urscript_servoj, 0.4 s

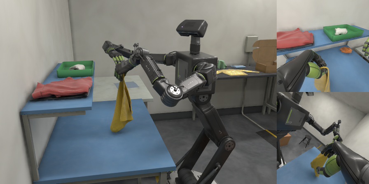R joints 86 45 -60 66 140 -103 -64, 471 -210 1205, -20 38 -90, -22 88 42, 47, tips 15 16 125, 21 78 125, 4 78 126, -13 78 122, -28 80 110. L joints 75 32 -46 107 66 -82 71, 510 30 1205, -4 -57 -82, -100 8 -1, 3, tips 15 -38 125, 21 -56 125, 4 -55 125, -12 -50 122, -27 -52 109. Torso joints 478. Base. Camera 719 1440 1574, -20 -93 -31, -98 22 -1
servoj([1.4956, 0.7818, -1.0388, 1.1433, 2.4350, -1.7933, -1.1250]) # right
rq_move(130) # right
set_thumb([0.015, 0.016, 0.125]) # right
set_index([0.021, 0.078, 0.125]) # right
set_middle([0.004, 0.078, 0.126]) # right
set_ring([-0.013, 0.078, 0.122]) # right
set_little([-0.028, 0.080, 0.110]) # right
servoj([1.3154, 0.5558, -0.8059, 1.8751, 1.1551, -1.4361, 1.2470]) # left
rq_move(248) # left
set_thumb([0.015, -0.038, 0.125]) # left
set_index([0.021, -0.056, 0.125]) # left
set_middle([0.004, -0.055, 0.125]) # left
set_ring([-0.012, -0.050, 0.122]) # left
set_little([-0.027, -0.052, 0.109]) # left
set_torso([0.478])
set_base([0.000, 0.000, 0.0000])

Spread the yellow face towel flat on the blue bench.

rq_move(250) # left
set_thumb([0.015, -0.039, 0.125]) # left
set_index([0.021, -0.055, 0.125]) # left
set_base([0.000, 0.000, 0.0001])
